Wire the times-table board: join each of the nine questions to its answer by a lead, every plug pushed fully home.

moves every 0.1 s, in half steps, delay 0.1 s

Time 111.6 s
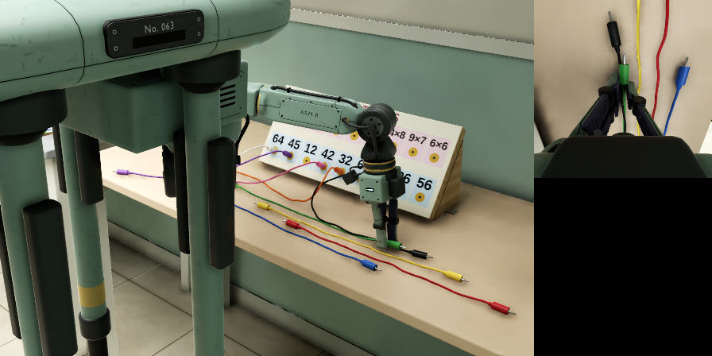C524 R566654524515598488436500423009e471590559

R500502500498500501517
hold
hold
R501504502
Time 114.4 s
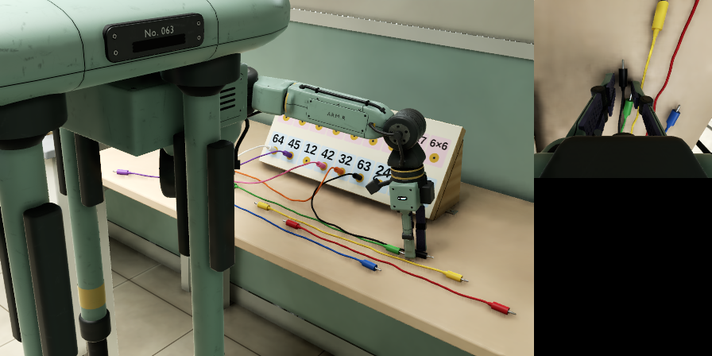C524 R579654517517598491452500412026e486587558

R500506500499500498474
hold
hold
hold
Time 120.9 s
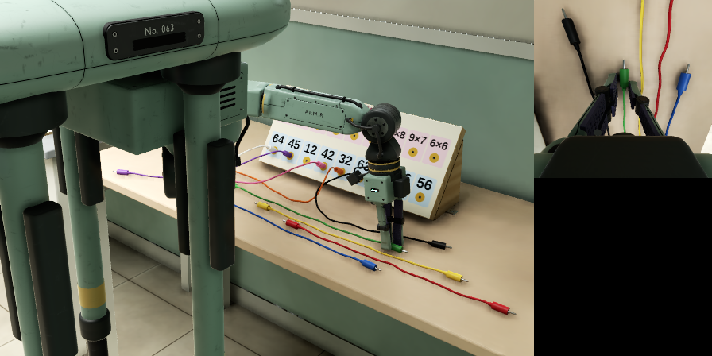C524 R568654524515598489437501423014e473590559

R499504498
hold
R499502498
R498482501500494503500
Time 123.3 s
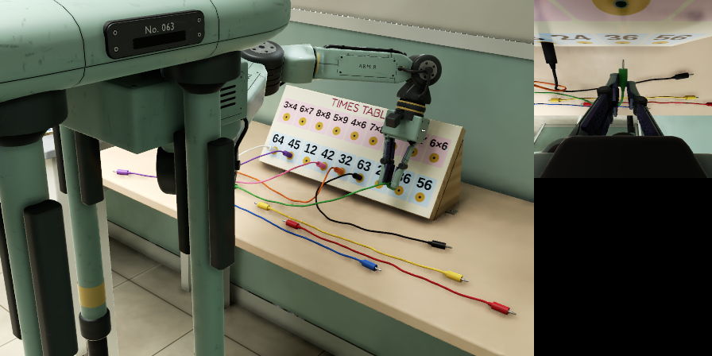C524 R575636559478594474577500436013e499574554

hold
hold
R500500500500500500500
R500500500
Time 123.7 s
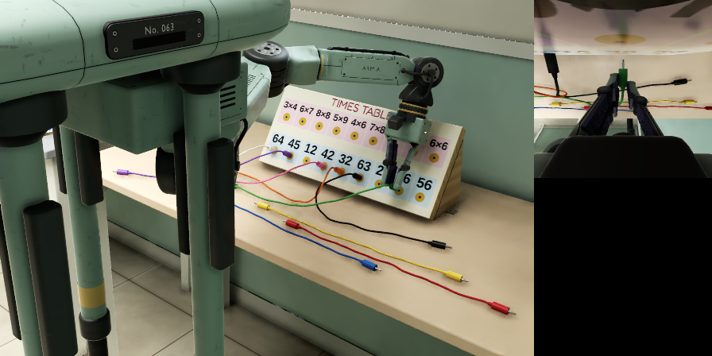C524 R576637560479594475577500436013e501574554

hold
R501502504
R505506509500498500500
R506508511
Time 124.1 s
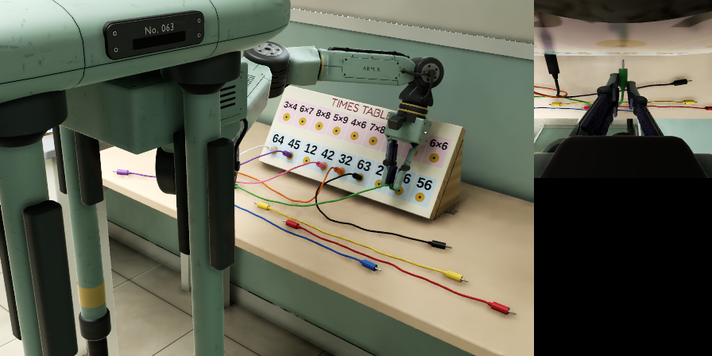C524 R576637561479594474577500436013e502574554

R506506508
R505504506
R505504506
R504504505
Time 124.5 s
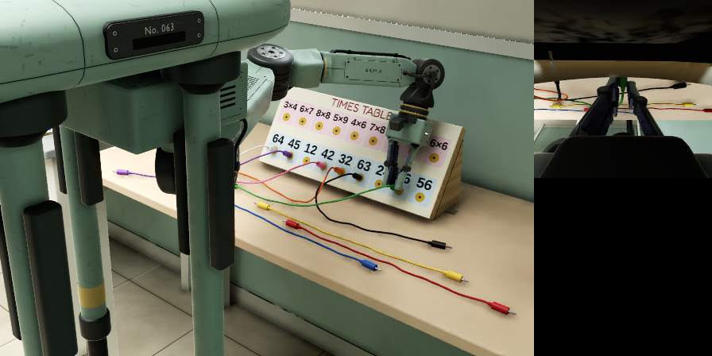C524 R577638562479594474577500436013e503576553

hold
hold
R507508510
R512512516
R513512517
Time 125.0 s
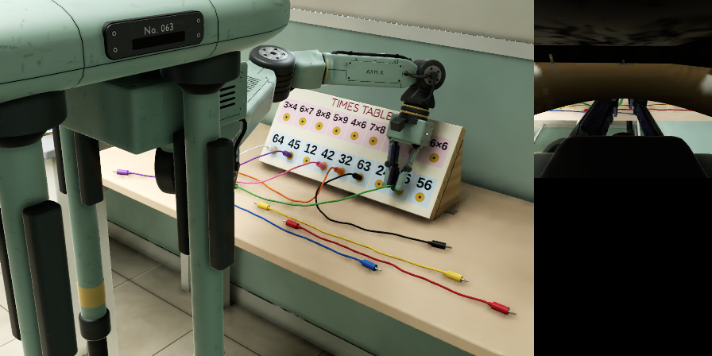C524 R578639563478594474577500436013e504576553

R512514516
R509510511
hold
R504504505
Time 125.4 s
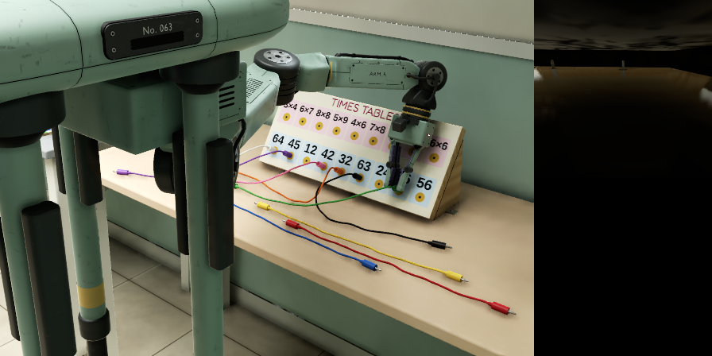C524 R579640564478594473577500437013e507578553

R500502500
R500500500
R500500500
hold
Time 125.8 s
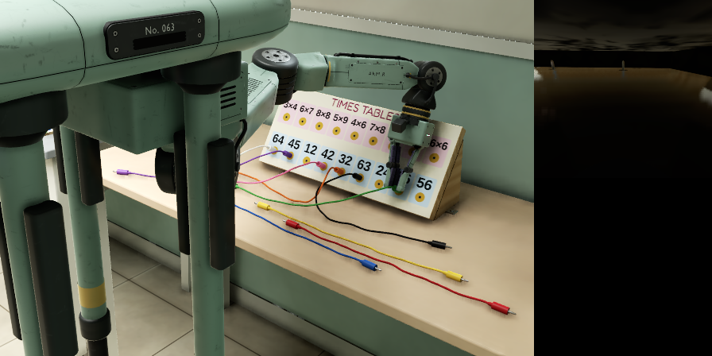C524 R579640564479594474577500437013e506577553

hold
R500500500500500500513
hold
hold
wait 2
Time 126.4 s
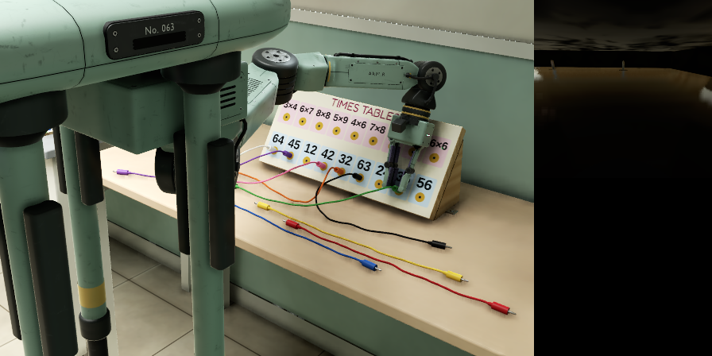C524 R579640564479594474577500437025e506578553

hold
R498486501502496499500
R495458504503490498500e484470499
R475444504506478495500
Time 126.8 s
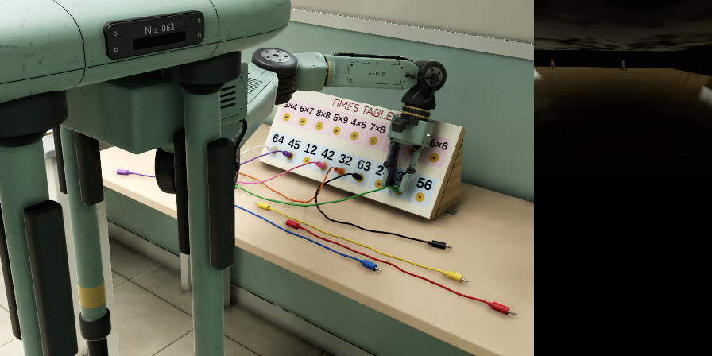C524 R579639564479594474578500437026e505577553

R443452501512458493500
R418470498515446491500
R406486496517442492500e360452502
R401496496516440495500e361468493
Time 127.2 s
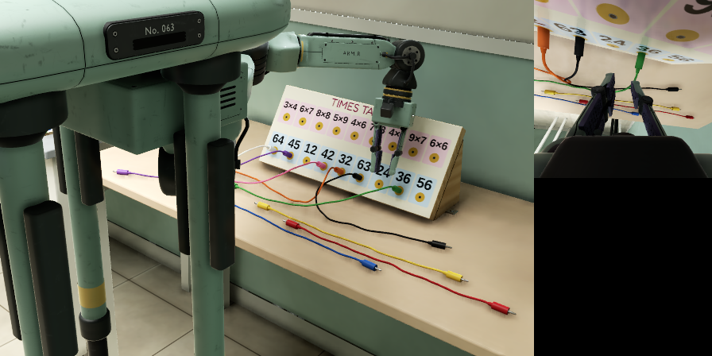C524 R569629565491597479592500460026e487568555

R402500494516442498500e372486488
R404502496517442499500e381498483
R402500497518440501500e388498475
R401502496518440504500e398504472
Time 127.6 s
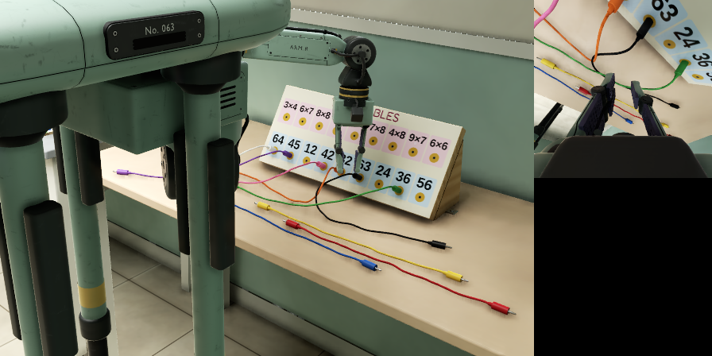C524 R548629564500600491600500503026e459563553

R401504496518442507500e410502468
R404512496516442508500e423498466
R405520495515442509500e431512470
R414528496513446510500e445512474
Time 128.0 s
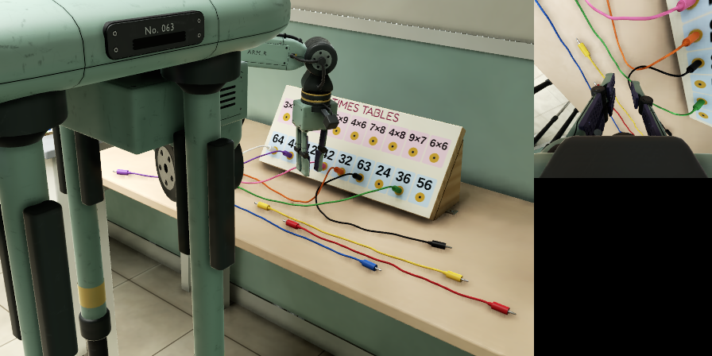C524 R527630563498600505589499545026e439563546

R422534497511450511500
R440532498509460511500
R458528497507470510500
R476518498502482506500
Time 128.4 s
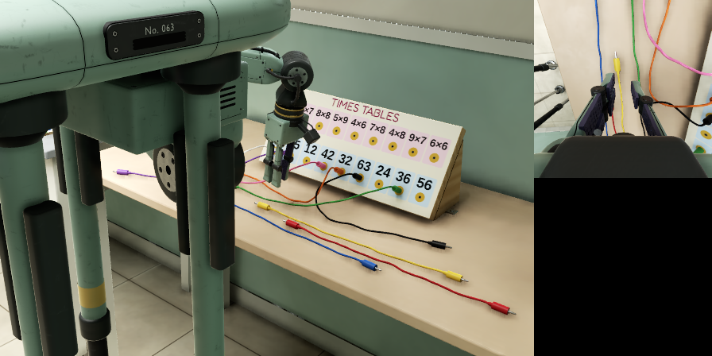C524 R510637562489599511567499574026e429564540

R490508500500492503500
hold
hold
R500522500
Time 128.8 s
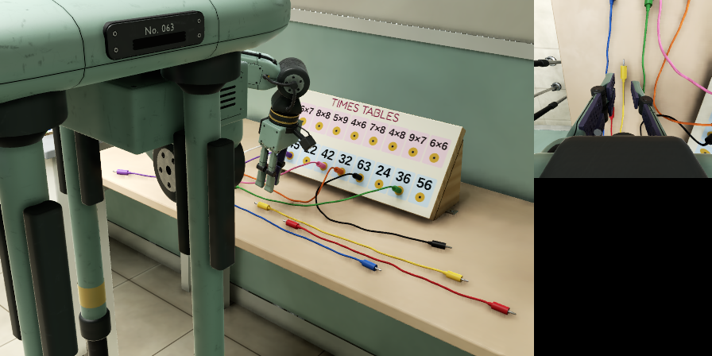C524 R507639562485598511561500580026e428564540

R501544502
R501558502
R500558503e506522511
R500550500
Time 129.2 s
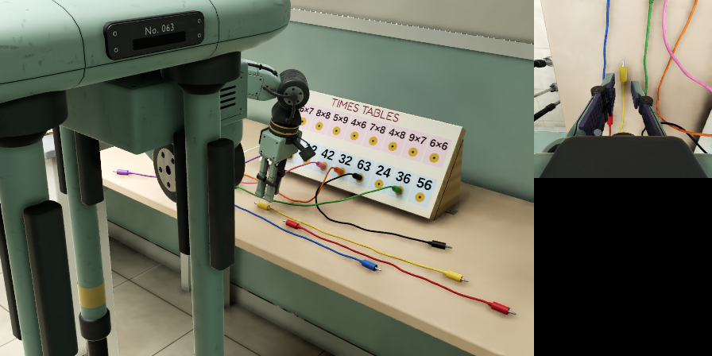C524 R507647562485598511561501579026e429568542

R500534500
R499518498
hold
R500506500
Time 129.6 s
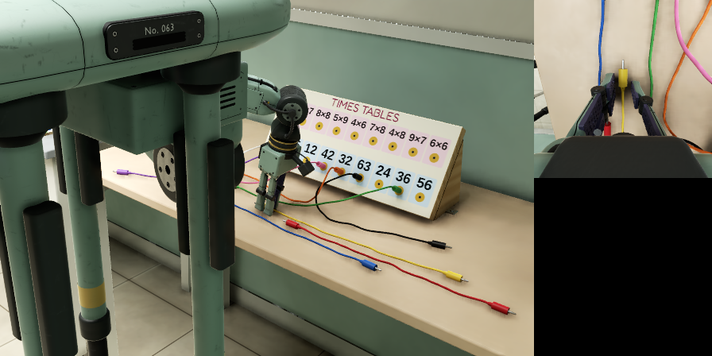C524 R507654562485598511561500579026e430571543

hold
R500506500503500500474
hold
hold
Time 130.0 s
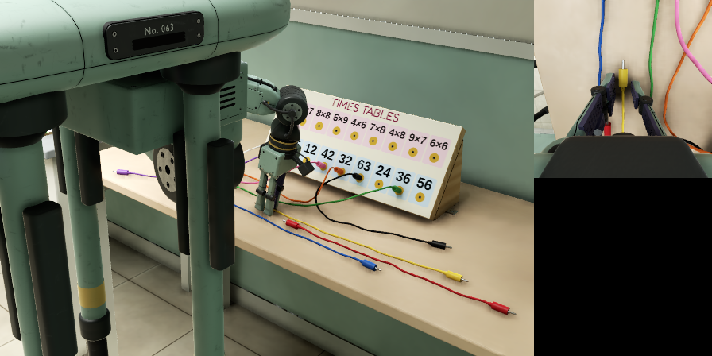C524 R507654562485598511561500579026e430571543

hold
hold
hold
R502500503500502500500
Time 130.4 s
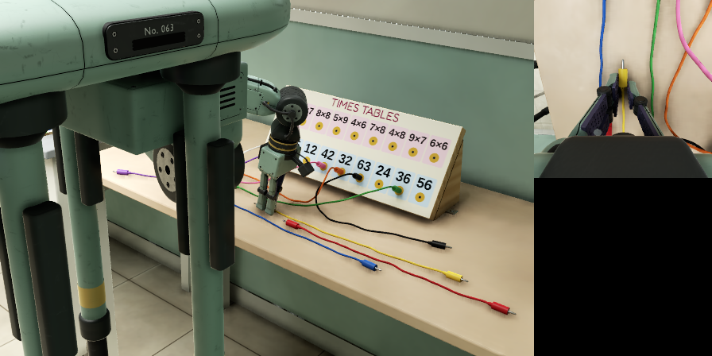C524 R507654562484598511561500579013e430571543

R504478502499506498500
R510452500498512497500
R519434498494528492500
R532430498489546489500
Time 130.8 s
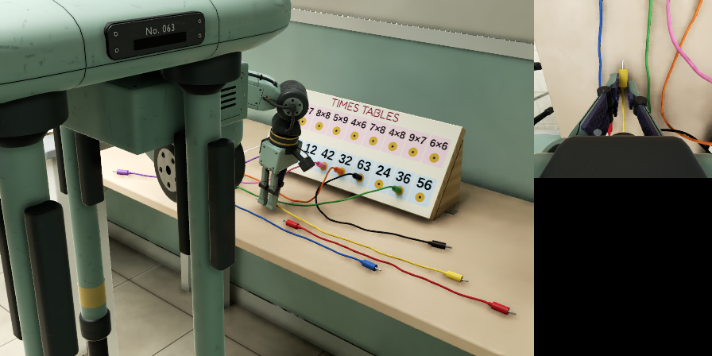C524 R508649562486598511565500576013e429569542

R543438500486552488500e506494501
R554446499485554491500
R566458497484556492500
R573472497482554493500
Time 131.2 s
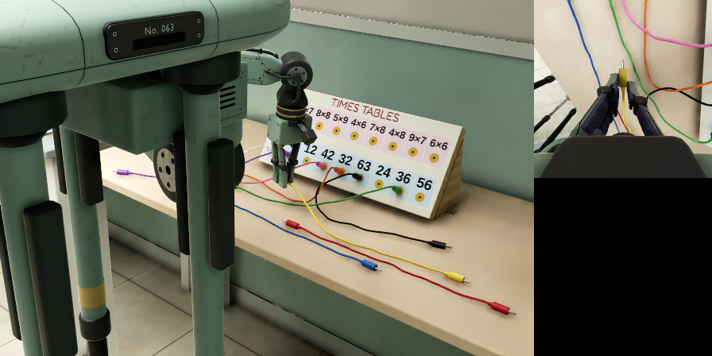C524 R517636562497600505587500549013e430568542

R576482497482554493500
R580488496482554496500
R578494496483554498500e584516537
R580496496483554501500
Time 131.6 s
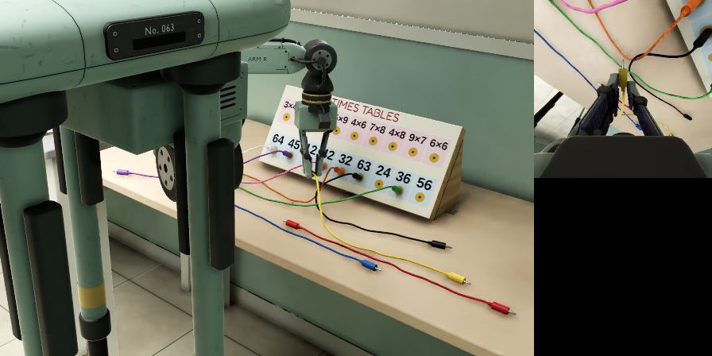C524 R533631561500600492599500510013e443573551

R576498497484552502500
R576502497484554502500
R576506504485554504500
R571510511485552507500e615512508
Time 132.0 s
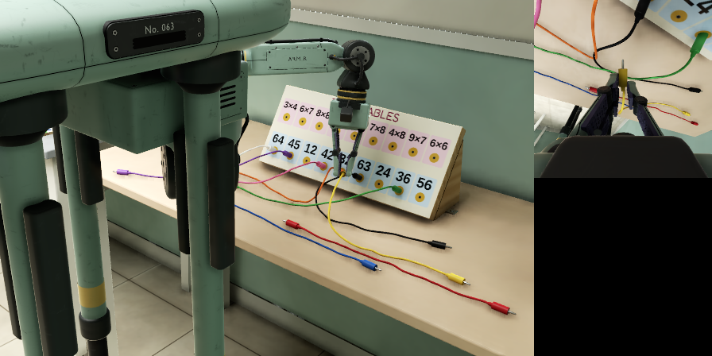C524 R549630561493598480595500470013e465577557

R560518522486548508500e606490497
R543524533490540507500e587488491
R530524535497524502500
R523522530
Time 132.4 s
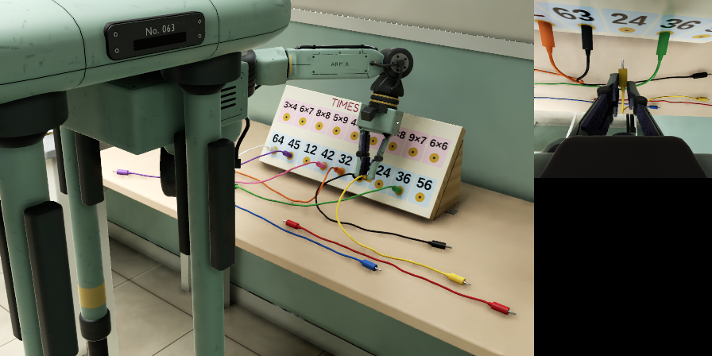C524 R562634565480594474579500439013e487577557

R513514520
R505504509
hold
hold
